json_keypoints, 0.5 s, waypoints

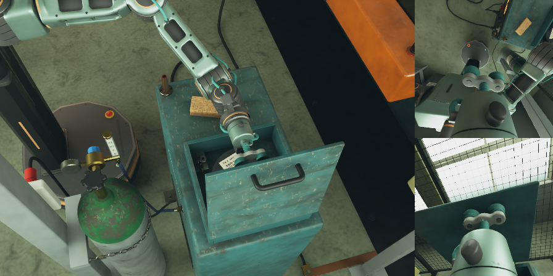R 557 -746 348, 0 -99 12, -100 0 0, 0. L 382 -73 562, 0 0 -100, 0 -100 0, 40. Camera 362 -1089 1095, 14 49 -86, 97 -26 1
{"right": {"points": [557.3, -627.1, 333.5, 567.4, -746.2, 347.7, 547.4, -746.2, 347.8]}, "left": {"points": [381.6, -72.9, 681.6, 381.6, -102.8, 561.6, 381.6, -42.8, 561.6]}}

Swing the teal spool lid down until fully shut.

{"right": {"points": [556.3, -648.3, 339.5, 567.0, -767.4, 353.9, 547.0, -767.5, 353.9]}, "left": {"points": [381.7, -68.3, 682.0, 381.6, -98.5, 562.1, 381.6, -38.5, 562.0]}}
